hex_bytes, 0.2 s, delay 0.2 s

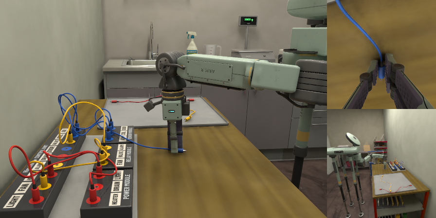R 35 337 801, 5 100 -1, 15 0 99, 12. Base. Camera 357, 0 27 96, 100 0 0

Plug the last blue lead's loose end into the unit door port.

8887C95E87F68A37B7E79800800800
